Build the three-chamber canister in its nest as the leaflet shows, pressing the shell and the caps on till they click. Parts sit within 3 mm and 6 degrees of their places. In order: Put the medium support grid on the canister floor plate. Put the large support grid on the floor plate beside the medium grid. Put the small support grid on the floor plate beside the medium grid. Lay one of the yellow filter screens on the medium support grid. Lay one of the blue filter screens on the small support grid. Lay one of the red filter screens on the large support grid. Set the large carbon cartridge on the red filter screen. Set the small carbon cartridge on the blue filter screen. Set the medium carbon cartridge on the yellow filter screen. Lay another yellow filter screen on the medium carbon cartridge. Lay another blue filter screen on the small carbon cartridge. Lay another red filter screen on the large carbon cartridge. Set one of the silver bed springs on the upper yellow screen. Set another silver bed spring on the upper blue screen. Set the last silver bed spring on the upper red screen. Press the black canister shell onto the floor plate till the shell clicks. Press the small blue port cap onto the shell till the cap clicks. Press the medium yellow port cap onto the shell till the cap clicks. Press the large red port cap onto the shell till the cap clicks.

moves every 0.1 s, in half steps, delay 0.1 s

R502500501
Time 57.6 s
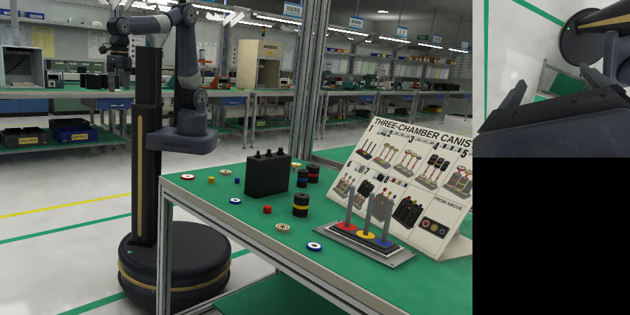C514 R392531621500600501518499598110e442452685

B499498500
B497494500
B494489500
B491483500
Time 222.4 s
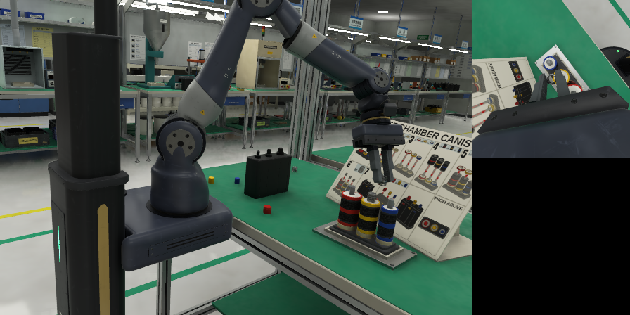C514 R590556453512590458404499471020e511459474

R512506463
R505502482498498501500
hold
hold
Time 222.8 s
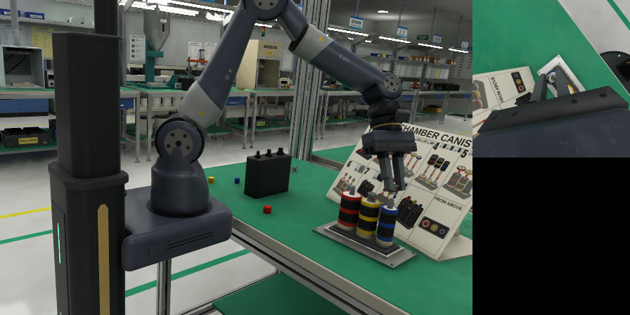C514 R592557446512590458405499470020e514460471

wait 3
R498500501
R499500502
hold
hold
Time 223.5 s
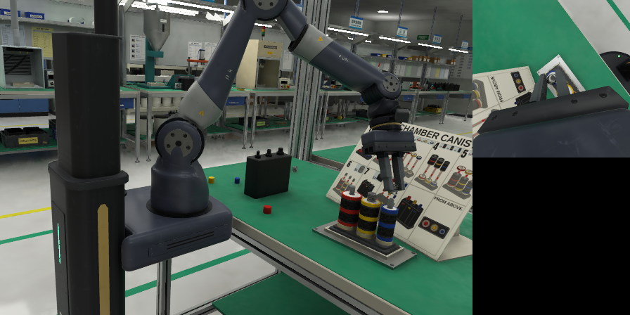C514 R592557446512590458405499470020e514460471

hold
R500506500
R500514500
R499518498
R498522499
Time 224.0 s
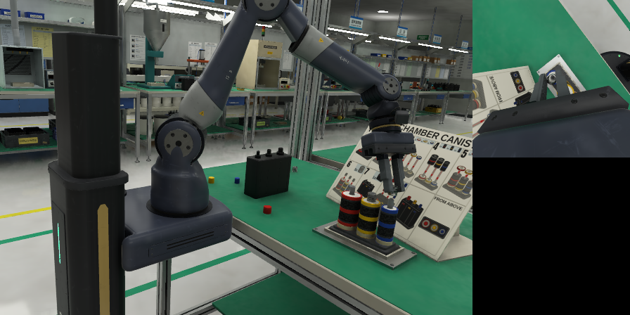C514 R593559447512590458405499470020e514461471

R498526501
R498528501
R500520500
R500514500
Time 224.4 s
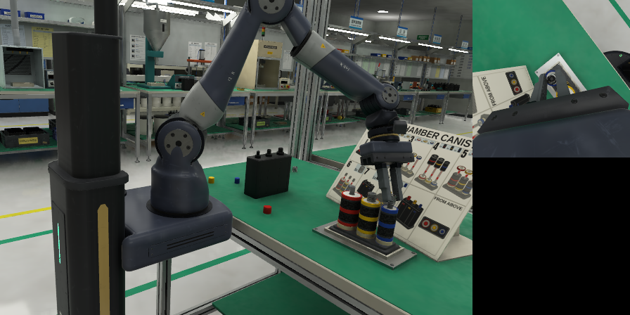C514 R592564447512590457405499470020e517462471

hold
hold
hold
R498500499500500500513
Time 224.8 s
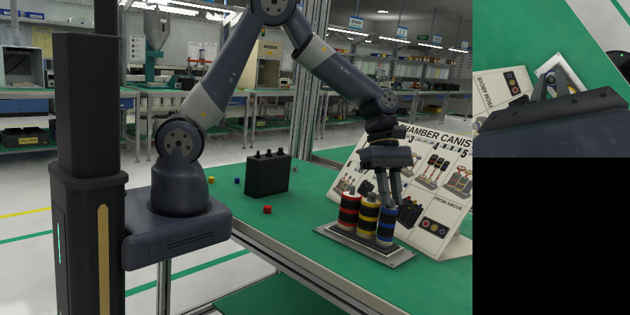C514 R593566447512590457405499470020e518463471

hold
hold
hold
R500492500
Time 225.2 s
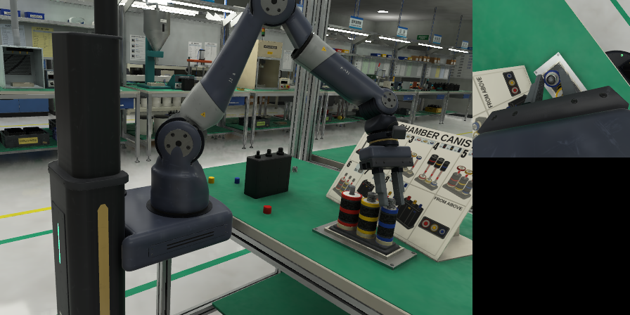C514 R592566446512590457405499470033e518463471

R500478500
R499456504502502499500
R495436512
R490434536502506499500
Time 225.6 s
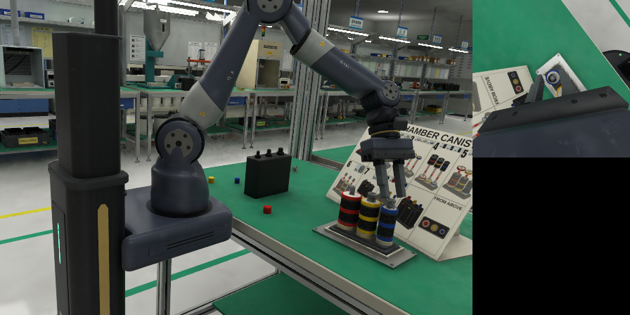C514 R592559447512590458404499471033e516462471

R480456573507514502500
R476482599509520503504
R475502610509520502500
R473514611509520502500
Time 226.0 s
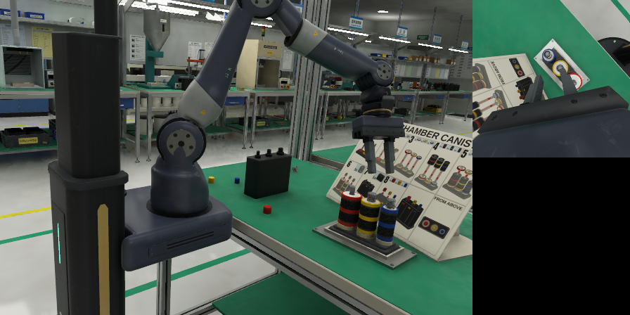C514 R588552466507592462402500483037e511459477

R471518611509520502500
R473518611511522501500
R474516608511520501500
R473518611511520501500
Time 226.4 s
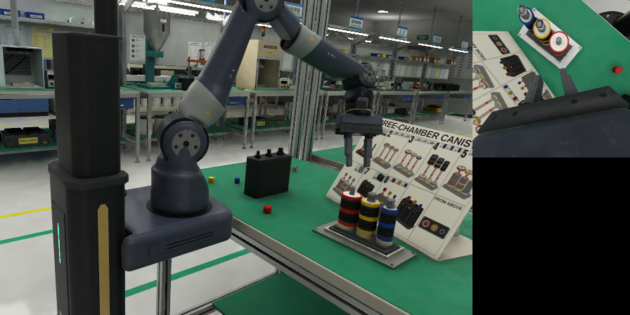C514 R583555487501594466400500496037e511460483

R474518613511520501500
R475520610510520499500
R477520609510522499500
R477522609510522499500
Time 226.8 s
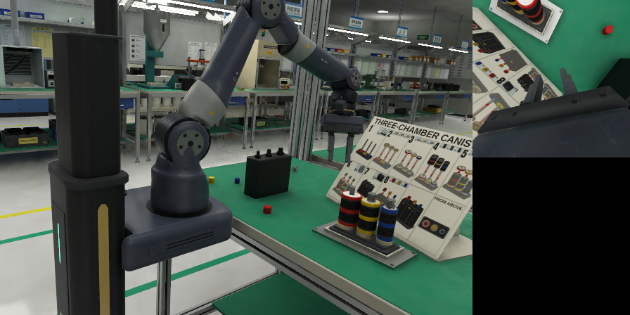C514 R577559511497596473401500511037e513463491

R479524609512520498500
R481526608512520498500
R483526610510520497500
R485526609510522497500
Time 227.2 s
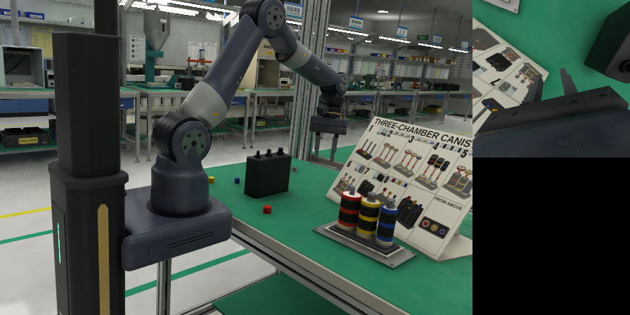C514 R573565535494598481404500527037e515467501

R485528609510522497500
R486528607510522497500
R489528608509522495500
R489528608509522495500
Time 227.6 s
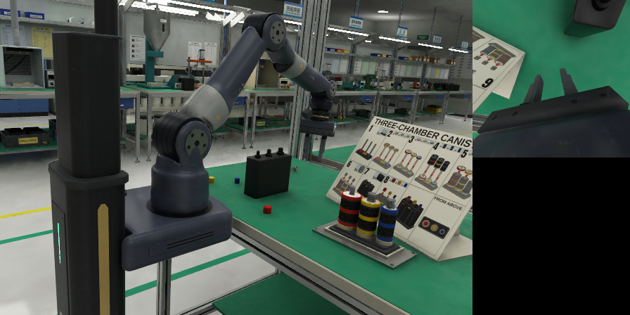C514 R569572562495599488410500544037e518477516

R488530606509520495500
R486530607511522495500
R486530607511522495500
R488528600509520495500
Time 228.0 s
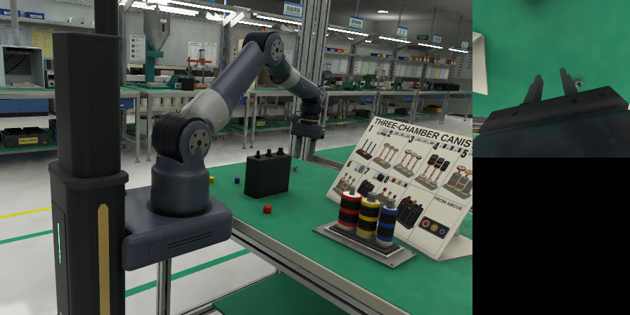C514 R567578583497600494418500557037e519485525

R489524589507518496500
R490518572505514496500
R494512550503510497500
R497506526503506497500
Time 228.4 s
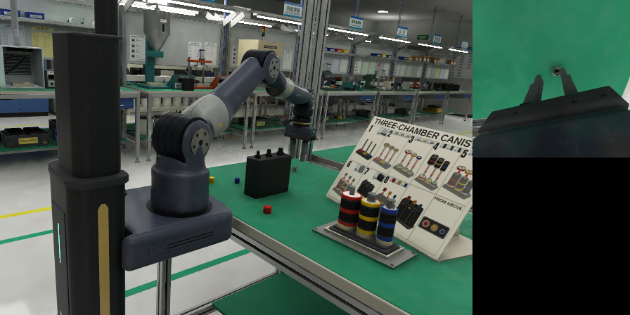C514 R565583601499600498425500566037e519498536

R498502509
hold
hold
hold
hold
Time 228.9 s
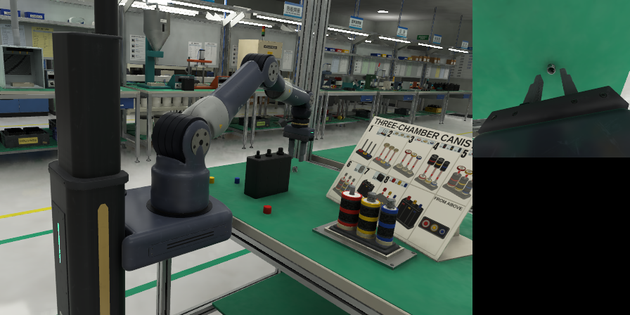C514 R564584604500600499426500568037e519500537

hold
R501496496
hold
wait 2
R501514498
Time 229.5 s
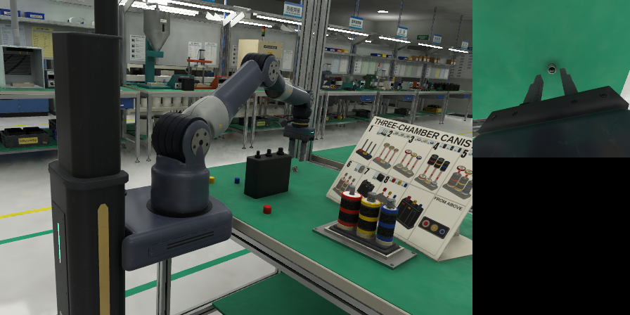C514 R565583603500600499426500568037e519500537

R502530499
R502542499
R499542498
R499536498
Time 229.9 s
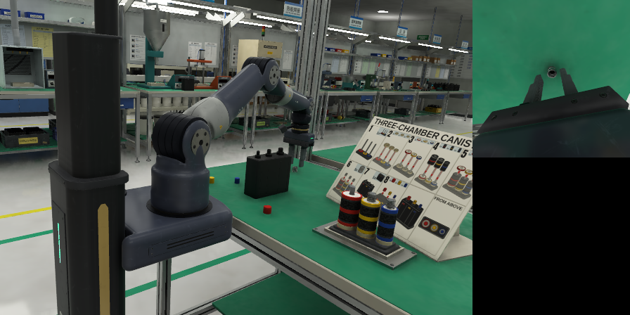C514 R565590603500600499426500568037e520503538

R499520498
R499508498
hold
hold
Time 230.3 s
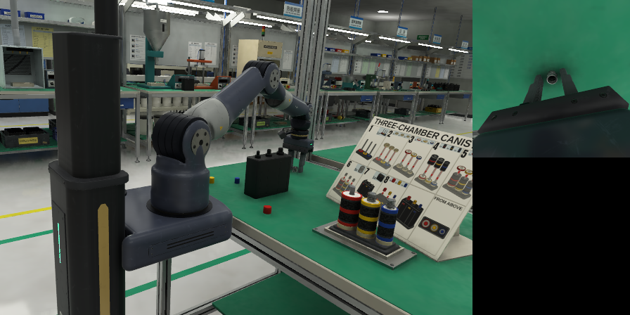C514 R565595603500600499426500568037e520505539

R499498498500500500479
hold
hold
hold
hold
